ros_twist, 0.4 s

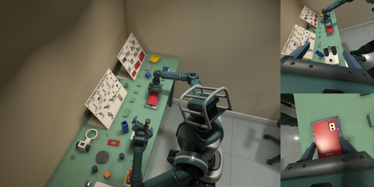R 437 -442 47, 0 51 -86, 100 1 1, 78. L 366 62 372, 17 -84 -52, -85 15 -51, 110. Base. Camera 131 756 1451, 23 -63 -74, -95 -31 -3

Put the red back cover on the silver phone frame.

right_twist: {linear: {x: 0.003, y: -0.003, z: -0.020}, angular: {x: 0.00, y: 0.00, z: -0.02}}
right_gripper: {position: 0.072}
left_twist: {linear: {x: 0.000, y: 0.000, z: 0.000}, angular: {x: 0.00, y: 0.00, z: 0.00}}
left_gripper: {position: 0.110}
cmd_vel: {linear: {x: 0.000, y: 0.000}, angular: {z: 0.000}}
